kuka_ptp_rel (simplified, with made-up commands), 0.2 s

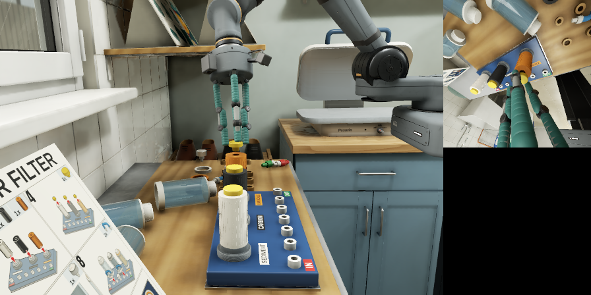R joints 3 -10 28 96 7 70 -36, 572 153 1032, -7 37 -93, 17 -91 -38, 37. Torso joints 793. Base. Camera 545 945 1207, 7 -97 -24, -100 -7 -3

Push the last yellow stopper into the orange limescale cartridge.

PTP_REL {A1 -0.12, A2 -0.03, A3 0.21, A4 0.61, A5 0.56, A6 -0.97, A7 0.02}
GRIP(25.2)
